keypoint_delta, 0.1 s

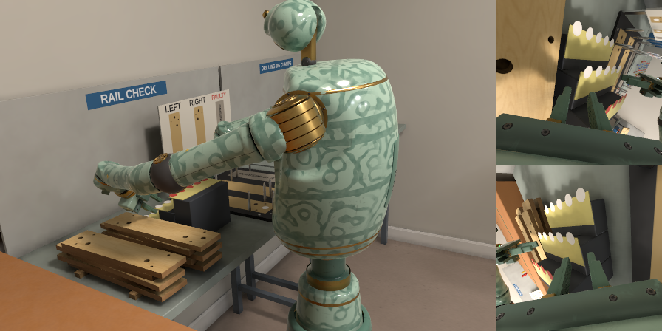R -191 496 1480, -39 68 -62, 37 73 57, 28. L -324 497 1271, 40 68 61, 37 -73 57, 28. Base. Camera 623, -2 29 96, 100 6 0

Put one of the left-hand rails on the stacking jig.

R491517485500501501500501501 L508518514499499500499499500 B500500500
